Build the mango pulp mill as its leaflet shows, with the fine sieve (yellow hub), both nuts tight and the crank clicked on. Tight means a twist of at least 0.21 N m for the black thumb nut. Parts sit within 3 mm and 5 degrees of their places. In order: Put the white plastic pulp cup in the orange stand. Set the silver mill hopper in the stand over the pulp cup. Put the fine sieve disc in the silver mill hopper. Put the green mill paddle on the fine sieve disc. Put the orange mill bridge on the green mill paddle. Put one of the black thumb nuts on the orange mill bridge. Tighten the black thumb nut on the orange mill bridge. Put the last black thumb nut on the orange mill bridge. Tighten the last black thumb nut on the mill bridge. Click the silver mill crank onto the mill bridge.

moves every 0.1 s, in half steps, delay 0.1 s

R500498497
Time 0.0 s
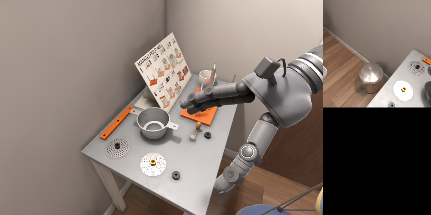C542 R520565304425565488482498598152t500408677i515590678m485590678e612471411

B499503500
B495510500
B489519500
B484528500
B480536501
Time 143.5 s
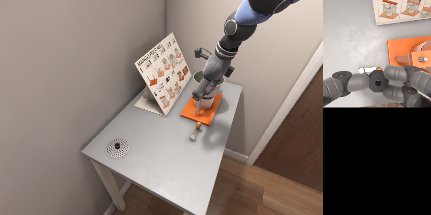C542 R538597382483597515556496583018t500478658i515518660m485518660e646454354

R535478586484454474500e483548541
R526514556488470484500e483556549
R511536523495484491500e486554544
R501530504e492542532
R499512496501498499500e497528523
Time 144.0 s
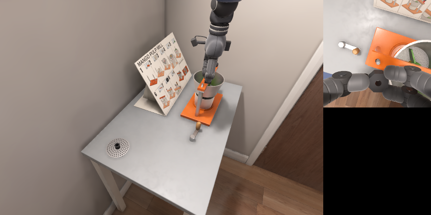C542 R546597400499600499522501598018t500478658i515518660m485518660e644465364

R500502494e501522518
R500502497501500499500e501524518
Re502524517
hold
hold
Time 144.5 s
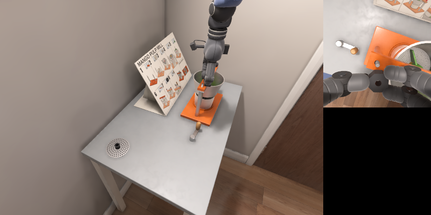C542 R546598400500600500522500598018t500478658i515518660m485518660e645469367

Re500510508
hold
hold
hold
R487500498500506500500e493524515
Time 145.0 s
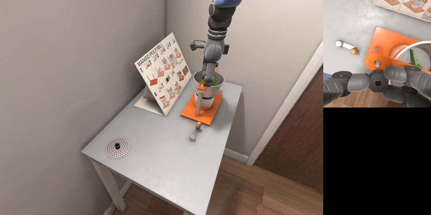C542 R546598400500600500522500598018t500478658i515518660m485518660e646470368

R477504502500510500500e489542527
R480510502500508500500e487542527
R486510500e491532520
R493504496e494520511
hold
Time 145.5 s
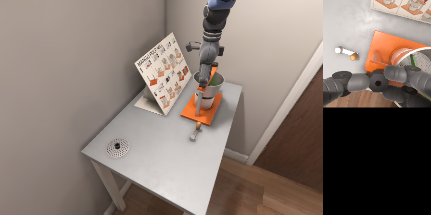C542 R542600401500600500527500596018t500478658i515518660m485518660e644477372

hold
hold
R499500499t500505499i500493496m500493496
R499502499
R500504497501498501500
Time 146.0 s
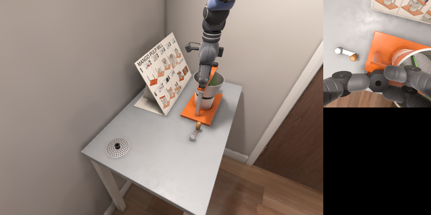C542 R542601401500600500527500596018t500478658i515518660m485518660e644478373

R500504497
R500504497
R500506497
hold
hold
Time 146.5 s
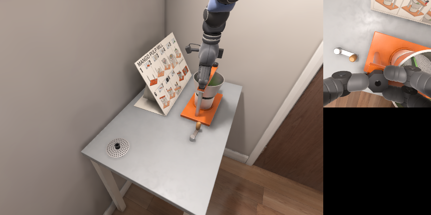C542 R542602401499600500526500597018t500478658i515518659m485518659e644479373

hold
R499504499
hold
R499504496
R502506496
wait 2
R501506499
hold
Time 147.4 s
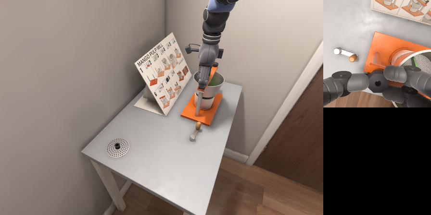C542 R542602401499600500526500597018t500478658i515518659m485518659e644479373

R499506499
R500506497
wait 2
R500500497
R500494497
R500484497
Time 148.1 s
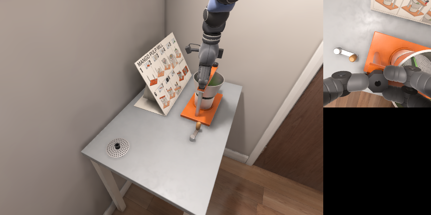C542 R542602401500600500526500597018t500478658i515518659m485518659e644479373

R503474494
R514474492500496500500
R523482492501492499500
R520490495501494499500
R509498495499496499500
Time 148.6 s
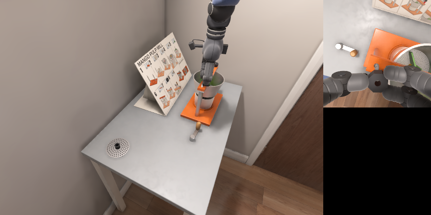C542 R546597400500600501522499598018t500478658i515518660m485518660e648476372

R502500496
R500500497
R500500497
hold
hold
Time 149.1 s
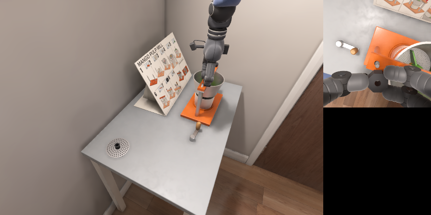C542 R546598400500600500521500598018t500478658i515518660m485518660e648476372

hold
R490502498501506501500
R480506500501510501500
R480508500
R486508500500502500500
hold
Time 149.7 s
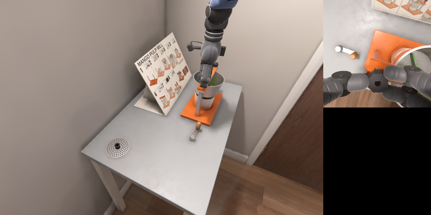C542 R542600400500600500526500597018t500478658i515518660m485518660e645478373

hold
hold
R500498497
hold
hold
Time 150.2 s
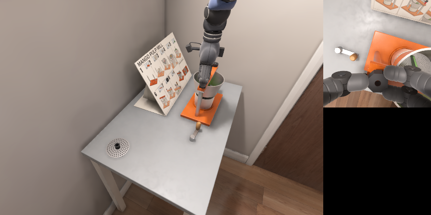C542 R542601401499600500526500597018t500478658i515518660m485518660e645478373

R499498499
R499500499
R499504496
R499504496
R500504497
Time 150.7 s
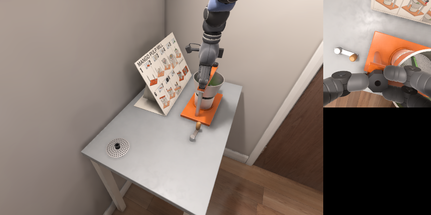C542 R542602401500600500526500597018t500478658i515518660m485518660e645479373

R500504497
hold
R499500499
R499498499501500499500
hold
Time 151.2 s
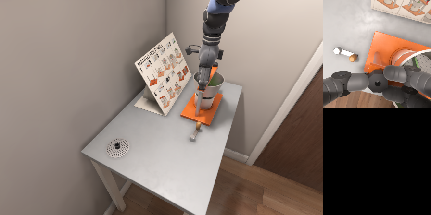C542 R542603401500600500526500597018t500478658i515518659m485518660e644479373

hold
R499500499
R499502499
R499504499
R499504499
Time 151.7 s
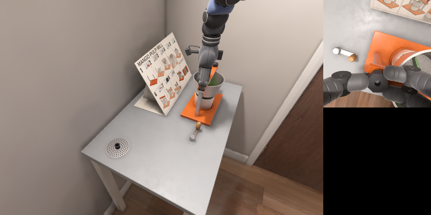C542 R542604401500600501526499597018t500478658i515518659m485518660e644480373

R499504499
R499502499500504500500
R499498499500520500500e502524514
R497500497499540501500
R499500499499566501500
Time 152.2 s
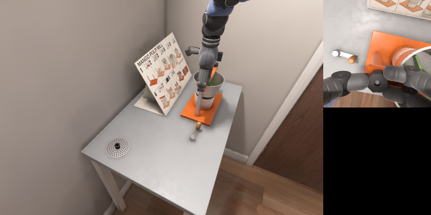C542 R542605401500600501536499593018t500477659i515517659m485518659e644481375

R496500498500588500500
R496500498500598500500e500530517
R496500498499598501500
R496500498499598501500
R496498498500598500500
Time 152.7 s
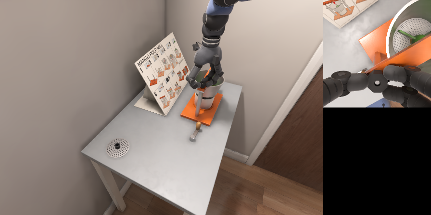C542 R542605401500600500596500528019t500477659i515518659m485519659e647490380

R496498498500598500500e498526513
R496500498500598500500
R496500498499600501500
R496498498499600501500e503528511
R496500498500598500500
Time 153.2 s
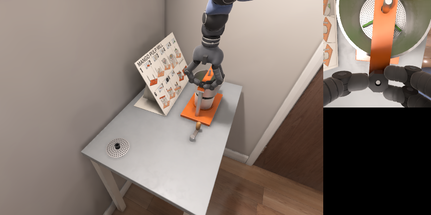C542 R542605401500600500580500440019t500478659i515519659m485519660e648496383

R496500498500598500500
R496498498501598501500e503526511
R496498498501598501500
R496498498500598500500e500522508
R496498498499596501500
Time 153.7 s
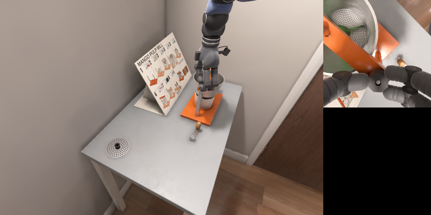C542 R543605401500600500510500401018t500478659i515519659m485519660e648501385

R496498498500594500500e498510504
R496498498500592500500e496504501
R494498497500590500500e496504501
R496498498501590501500e496490496
R496498498500592500500e496492496
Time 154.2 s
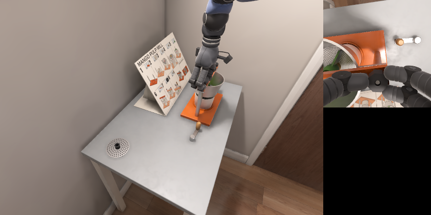C542 R543605401500600500431500428018t500478659i515518659m485518660e649503386

R496498498500596500500
R496498498500596500500e498518507
R497498500500594500500e497492497
R497498500500592500500e496490496
R496496498500594500500t500508497i500495498m500495498
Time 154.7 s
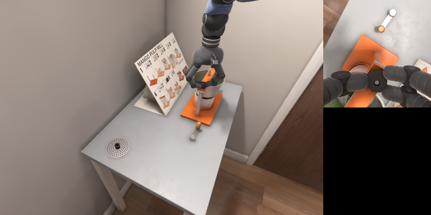C542 R543605401500600500400500507018t500477659i515517659m485517659e649502385

R496496498499598501500e501520507
R496498498500596503500e499496499
R497498497500592500500e496488496
R497496497500566500500
R496498498500530500500
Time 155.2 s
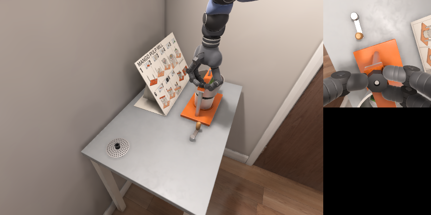C542 R543605401500600500443500582018t500477659i515517659m485517660e649502385

hold
hold
R497498497500498500500t500506498i500497498m500496498e494494497
R497498497500494500500t500502499i500499499m500499499e494486494
R497498497500490500500t500499500i500501500m500501500e496490496
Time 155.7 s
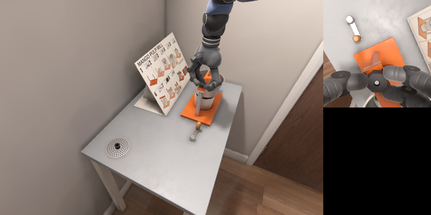C542 R543605401500600500444500583019t500476659i515517659m485517660e649500384

R497498497500484500500t500498500i500502500m500503500
R499496499500468500500t500497500i500504500m500504500
R500494500501450499500t500496500i500506500m500506500
R501494499501430499500t500495499i500507500m500507500e494486494
R501492499500414500500
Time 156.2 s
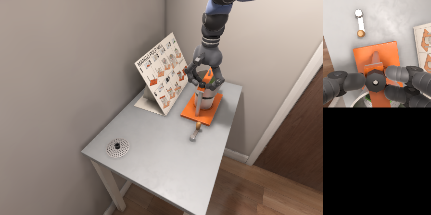C542 R542605401500600500422500562028t500472659i515522659m485523660e648498384

R501494499500408500500t500499500i500503501e496480490
R501496499501406499500t500502500
R500496500501404499500
R500496500500404500500t500502500i500501500e492482491
R500498500500402500500
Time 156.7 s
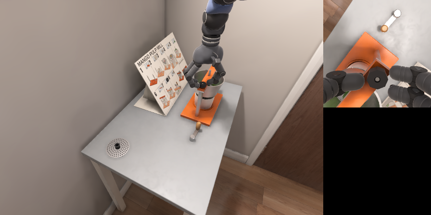C542 R542604402500600500405500470033t500471658i515526660m485527660e647491380

R499496499501402499500e489478488
R499498499501402499500
R496496498500402500500e488478487
R499496499500402500500
R499496499501402501500e488476484
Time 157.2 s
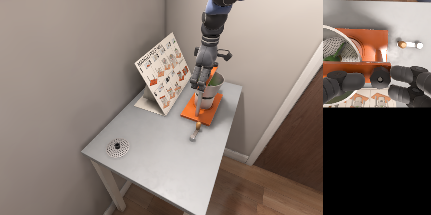C542 R542604402500600500468500405033t500472659i515527660m485527660e644484376

R497496497501402501500
R497496497501400499500
R499498496501400499500e482474481
R497496494500402500500
R499496496500400500500i500499500
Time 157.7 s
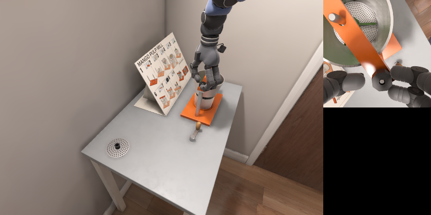C542 R541604402501600500557500418033t500472659i515527660m485527660e641476371

R499496496501398501500e482472478
R500498494500396500500
R499496496500398500500
R499496496501400501500
R502496496501402501500
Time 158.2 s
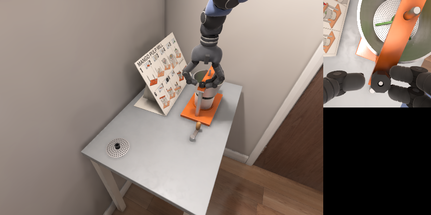C542 R541604401500600500600500501033t500472659i515526660m485527660e636467364

R502496496500404500500e486486486
R500498494500406500500e490498496
R500496494500434500500e497504503
R502496496500472500500
R500496497
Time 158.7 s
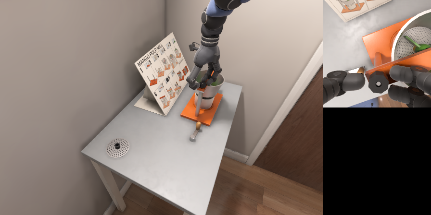C542 R541604401500600500578500563033t500472659i515526660m485527660e635465361

hold
Rt500502500i500498500m500499500
R500498494501502501500t500505500i500495500m500495500e503512509
R502498493501506501500i500495500e508518514
R502498493500508500500t500504500i500495500m500495500e508522520
R499496496500506500500t500503500i500495500m500495500e505524520
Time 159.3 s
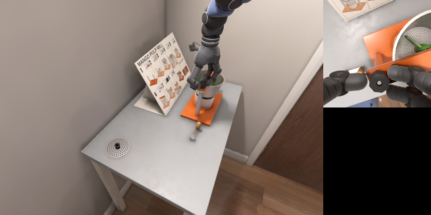C542 R542604400500600500580500560024t500476659i515522660m485523660e637467363

R497498497501506499500i500495500m500495500e504524518
R500498497501508499500t500503500i500500499m500501500e504524518
R497498497500508500500t500500499i500499499m500499499e501518516
R497498497500508500500t500502498i500497498m500497498e498512510
R500498497500520500500t500503498i500495498m500495498
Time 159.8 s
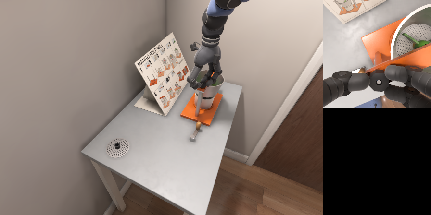C542 R541604400500600500584500555020t500478658i515520660m485522660e639470367

R499496496500540500500m500494498
R497496497500566500500t500504498i500495498
R497496497500588500500t500505498m500494498
R499496499500600500500m500493497e506536524
R497498500500604500500i500494497
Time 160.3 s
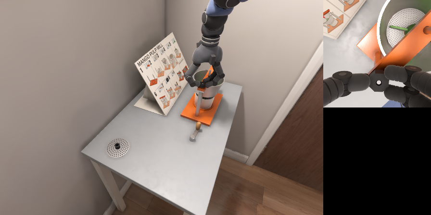C542 R542604401500600500600500502019t500479658i515519660m485521660e642476371

R496496498500604500500e508536523
R496496498500602500500
R496496498500600500500e508532520
R497496497501598501500
R497496497501598501500e507532519
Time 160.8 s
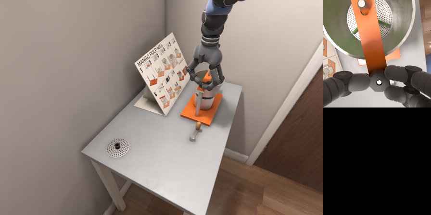C542 R542604401501600500566500425019t500479658i515520660m485521660e644483376

R497496497500598500500
R497496497499598501500e504530516
R496496498499598501500
R496496498500598500500
R496496498500598500500e501526513
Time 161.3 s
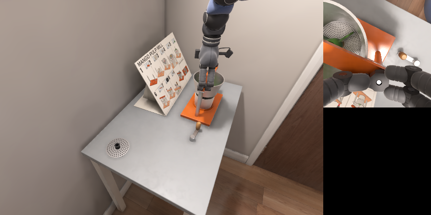C542 R543604401500600500472500404018t500479658i515519660m485521660e647492381

R496496498500598500500
R496496498500598500500
R496496498500598500500e501524510
R497496497500598500500
R497496497500598500500e498522510
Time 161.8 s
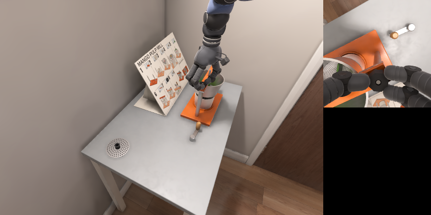C542 R543604401500600500411500455018t500478658i515519660m485520660e649497383

R497496497500598500500
R497496497500598500500e497522508
R496496496500598500500
R496494496500598500500e498520507
R496496496499594501500e497500500
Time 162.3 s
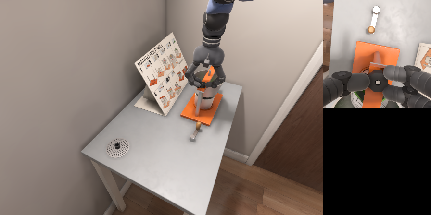C542 R543604400500600500415500552018t500478658i515518660m485519660e649503386

R496496496499590501500e496488496
R496494496500566500500
R497496497500530500500
R497496497500508500500
hold
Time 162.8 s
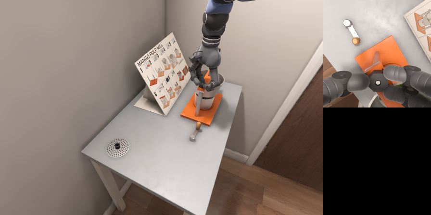C542 R543604400500600500456500590018t500478658i515518660m485520660e649502385

Ri500496498
R499496496500498500500t500503499i500498499m500498499
R499496496500496500500t500499500i500501500m500501500e497488494
R499496496500492500500t500498500i500502500m500502500e496484493
R497496497500488500500t500497500i500503500m500503500
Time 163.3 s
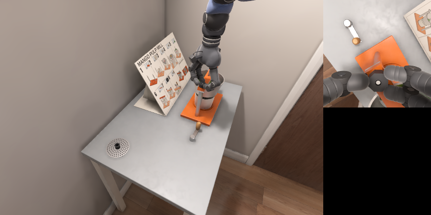C542 R543604400500600500454500589020t500477658i515519660m485520660e649500384

R499496499500476500500t500496500i500504500m500504500
R501494499501458499500t500495500i500506500m500505500
R503494497501438499500t500497500i500505500e497488494
R501492499500418500500m500502500
R500492500500408500500i500502500e497482491
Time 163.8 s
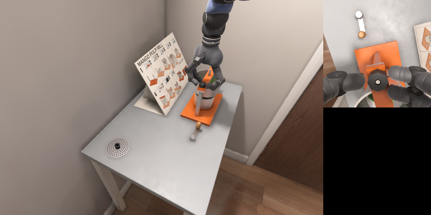C542 R543604400500600500423500564031t500472658i515525660m485526660e648497383

R501496499501406499500e495480491
R500496497503406500500
R500498500500404500500e495482491
R501498501500402500500
R499496499500402500500e490478487
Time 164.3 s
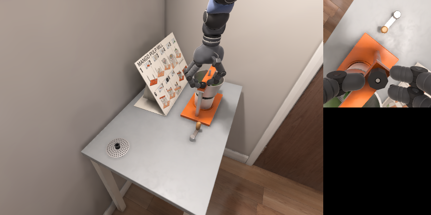C542 R543604401500600500402500479033t500472658i515526660m485527660e648491380

R499496499501402499500
R499496499501402499500
R499496499500402500500e490478487
R499498499500402500500
R497496497501402501500
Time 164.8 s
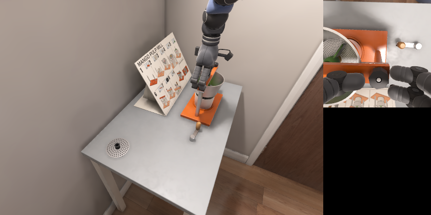C542 R542603401500600500459500409033t500472658i515527660m485527660e645484376

R497496497500402500500e485476484
R497496497501402499500
R497496497503402500500e482474481
R499498496500400500500
R500496497500398500500e482474478
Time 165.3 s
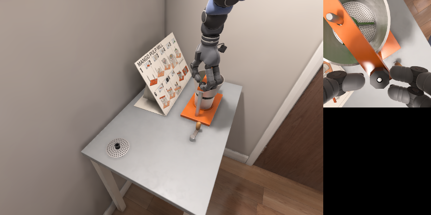C542 R542604401501600500549500413033t500472658i515527660m485527660e642476371

R499496496501398501500
R497496494501398501500
R499496496500398500500e477472475
R500496494500396500500
R500494494501400501500
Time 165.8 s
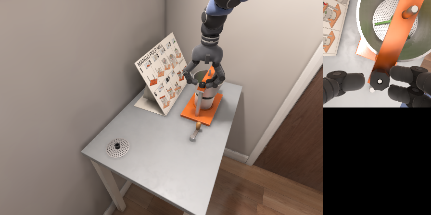C542 R541603401500600500600500491033t500472658i515527660m485527660e637468364

R502498493501404501500e492496494
R502498496500406500500e498506504
R502500496500406500500e498510507
R502500496501406499500e497508506
R502500496501406499500e497508506
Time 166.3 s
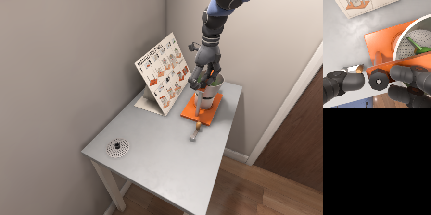C542 R542604400500600500568500574033t500472658i515527660m485527660e635464361

R502498496500408500500e500506506
R502498496500438500500
R500498497500476500500
hold
hold
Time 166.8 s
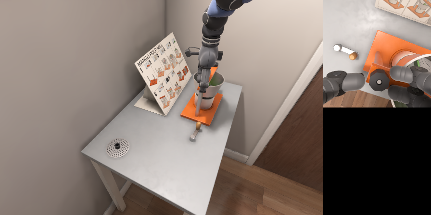C542 R542604400500600500519500598033t500472658i515527660m485527660e635464361

R500498497500504500500t500503500i500498500m500498500e505516514
R500498497500506500500t500506500i500495500m500495500e509524521
R500498500500508500500e509524521
R499496499501508501500i500495500m500495500e507522519
R499496496501506499500t500502500i500495500m500495500e507524519
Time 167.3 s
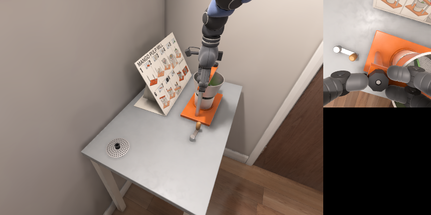C542 R542604400500600500523500597023t500477658i515522660m485522660e637467364

R499498496500506500500t500497500i500495500m500495500e504524518
R497498497500508500500t500498500i500499500m500499500e501516513
R499498496500510500500t500502499i500499499m500498499
R499498496500526500500t500506498i500497498m500496498
R499498496500548500500t500507497i500495498m500494497
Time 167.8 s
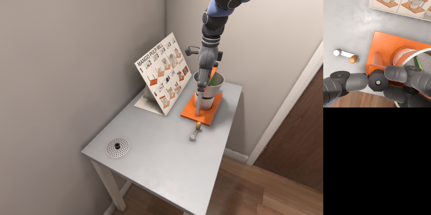C542 R542604400500600500536500593020t500478658i515519660m485520660e640471367

R497498497500574500500
R497498497500594500500t500506498i500494498m500492497
R497496497500602500500e505534523
R496498498500600500500
R496498498500600500500t500506497
